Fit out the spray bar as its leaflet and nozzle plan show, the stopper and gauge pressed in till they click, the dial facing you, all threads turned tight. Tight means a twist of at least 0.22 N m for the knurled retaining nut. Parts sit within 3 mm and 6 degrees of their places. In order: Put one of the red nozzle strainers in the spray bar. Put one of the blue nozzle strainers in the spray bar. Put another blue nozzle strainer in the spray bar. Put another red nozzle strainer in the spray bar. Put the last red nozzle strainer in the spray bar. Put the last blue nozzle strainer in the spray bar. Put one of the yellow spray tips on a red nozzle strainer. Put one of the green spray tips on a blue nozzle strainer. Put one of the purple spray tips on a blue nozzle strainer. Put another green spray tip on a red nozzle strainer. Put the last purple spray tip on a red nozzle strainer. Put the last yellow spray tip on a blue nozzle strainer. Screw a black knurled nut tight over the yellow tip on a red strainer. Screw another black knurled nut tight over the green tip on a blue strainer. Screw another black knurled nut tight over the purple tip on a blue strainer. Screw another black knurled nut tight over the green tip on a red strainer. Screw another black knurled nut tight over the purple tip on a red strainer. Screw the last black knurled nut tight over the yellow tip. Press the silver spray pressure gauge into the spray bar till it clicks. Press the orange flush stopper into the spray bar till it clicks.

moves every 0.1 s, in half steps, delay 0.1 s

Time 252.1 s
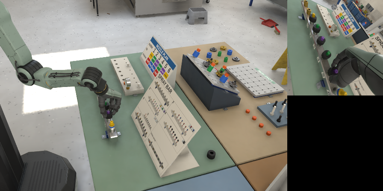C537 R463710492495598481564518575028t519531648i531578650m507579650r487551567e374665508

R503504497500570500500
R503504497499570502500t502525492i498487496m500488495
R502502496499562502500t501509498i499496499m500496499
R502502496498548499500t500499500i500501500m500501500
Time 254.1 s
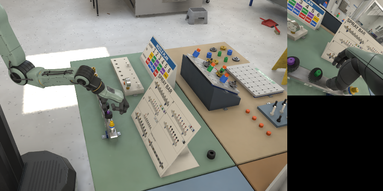C537 R471711498499600500599501517054t524516649i530589650m508589650r487549579e361669515

R529500462t492511499
R514500452t489507499
R490502450t487499499
R469504461t489493500
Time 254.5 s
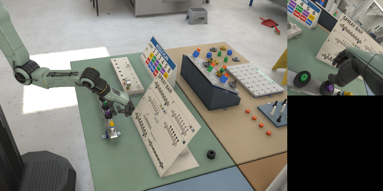C537 R477710492500600499599500516035t522534648i530589650m508589650r487549579e368667512

R458504482t493490501
R458502502t498489501
R466500518t501492501
R477502529t504494501
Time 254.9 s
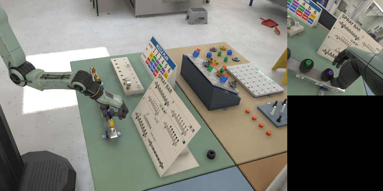C537 R469711488500600499599500517044t511525648i530589650m508589650r487549579e363669512

R494502536t507496501
R506502537t509500501
R524500532t510505501
R536500524t509510500
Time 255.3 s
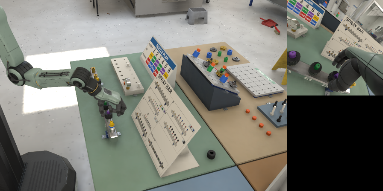C537 R467711495500600499599500517057t516513649i530589650m508589650r487549579e359670515

R544498503t505514499
R544500484t500516499
R532500466t495513499
R513500453t493508499
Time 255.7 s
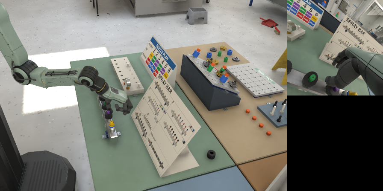C537 R475711497500600500599501517044t529526649i530589650m508589650r487549579e365668514

R490500452t491501500
R472502462t490495500
R460502481t492490501
R458502502t496487502
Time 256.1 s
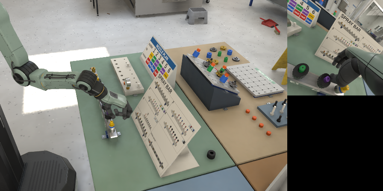C537 R473711488500600500599500517034t518536647i530589650m508589650r487549579e366668511

R466502520t500486502
R474502532t504488502
R490502539t508492501
R507502540t509498501
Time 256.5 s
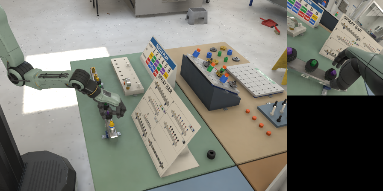C537 R466711492500600499599500517051t512519648i530589650m508589650r487549579e360670514

R524500532t508503500
R535500519t507508500
R543500501t504511500
R542500483t499514499
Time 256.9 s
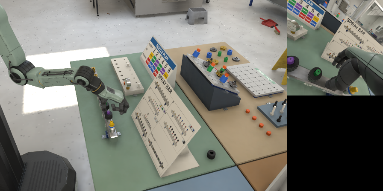C537 R471711498499600500599501517057t525512649i530589650m508589650r487549579e361669515

R532498466t495515499
R513500453t492510499
R492500451t490503500
R470502462t488495501
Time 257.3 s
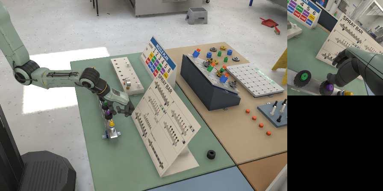C537 R476711492500600500599500516035t528535647i530589650m508589650r487549579e367667512

R458504480t489490501
R455504503t493487502
R465502522t498486501
R472502530t503488501
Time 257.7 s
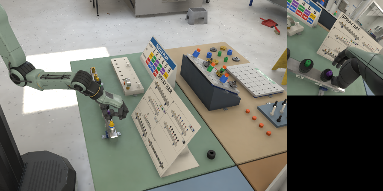C537 R469711488500600499599500517041t511529648i530589650m508589650r487549579e363669512

R473502519t507491501
R472502504t509497501
R482500497t505502501
Rt503504500
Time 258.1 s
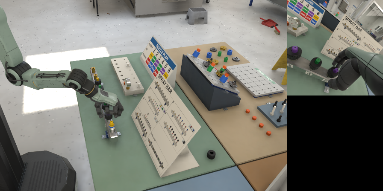C537 R463711491500600499599500517051t518519649i530589650m508589650r487549579e357670515

Rt501505500
hold
R502500501502496501500
R500500500502478501500
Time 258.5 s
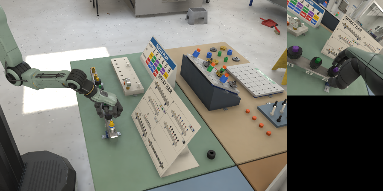C537 R463711491500600500599500517046t519524649i530589650m508589650r487549579e356670515

R500500500500456500500
R501500498500438500500
R501500498500428500500i500498500m500499500
R501500498500424500500t500504500i500495500m500495500
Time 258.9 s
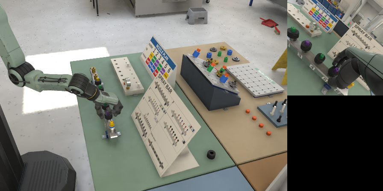C537 R463711491500600500586500552046t519524649i530589650m508589650r487549579e362669511

R500498500502420501500t500505500i500494500
R500498500501426503500t500505500i500494500m500495500
R500498500501440503500t500504500i500494500m500495500
R500498500502464501500t500504500i500499500m500495500
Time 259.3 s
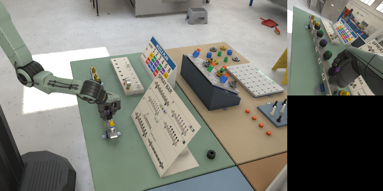C537 R463711491500600500544500590035t519529649i530583650m508583650r487549579e376662502

Rt500505500m500498500
Rt500503499i500496499m500498499
Rt501515496i499489497m500492497r500500498
Rt502523493i499485496m500487495r500500496
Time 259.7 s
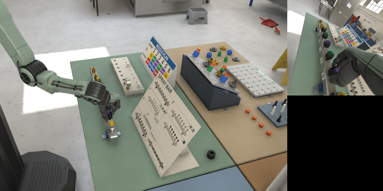C537 R463711491500600500535500594031t519531649i531582650m508581650r487549579e381660500

Rt503526492i498484496m500486495
R500500500500522500500r500500497
R498500499498550499500t503526492m499487495r500500497
R498500499498570499500t503530490i497484495m499485494r500500497
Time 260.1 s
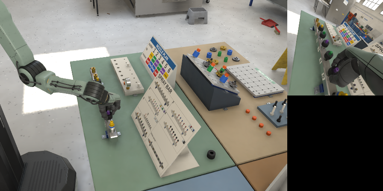C537 R463711491500600500546500589028t519532648i531579650m508580650r487549575e379661501

R500500500500578500500t505532489i497483495r500501497
R501500498500580500500r500501497
R501500498498574499500t508532489m499484493r500501497
R502500496498558499500
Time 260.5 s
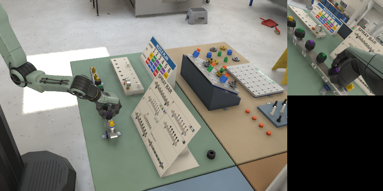C537 R463711492499600501587500550028t515533648i531579650m508581650r487550571e365668509

R502498496498532499500t511532489m499483493r500501498
hold
hold
R500498494498516499500t514532489r500501499
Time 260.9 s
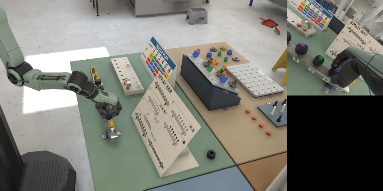C537 R463711492500600500595500532027t513533648i531578650m508581650r487551568e359670513

R502498494498530499500
R502500494498534499500
R500498494500534500500t516533489m499482493
R500498494500522500500
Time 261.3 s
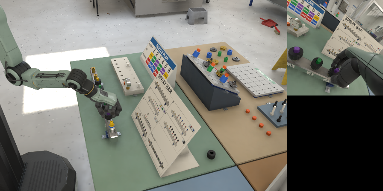C537 R463711492500600500599500514027t513533648i532578650m508581650r487552568e356670515

R501500492498510499500
Rt518533488
R500498494
Rt514525492i497488496m499486494
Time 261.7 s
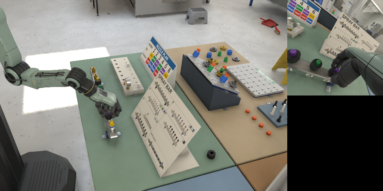C537 R463711492500600500600500509028t513533648i532578650m509581650r487552568e355671516

Rt505509499i499496499m499495499
Rt500499500i500501500m500501500
R500496494
Ri499500500m500501500
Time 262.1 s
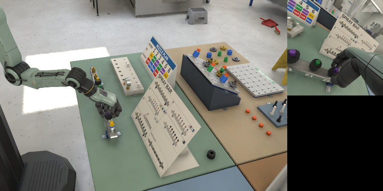C537 R463711492500600500600500508031t513531648i532580650m509582650r487552568e355671516

Rt500499500i499500500m500501500
Rt500497500i500502500m500503500
Rt502493500i499506499m500506500r500499503
Rt504495500i499506499m500504500r500499506
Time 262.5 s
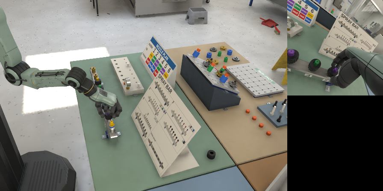C537 R463710491500600500600500507035t513529648i532582650m509584650r487552568e355671516

Rt505500501i499501500m500499500r500499506
R500490500t504499500i500502500m500501499r500499507
R500476500t502496500i500504500m499505499r500499506
R502456501499502502500t501493500i500507500m499507500r500498505
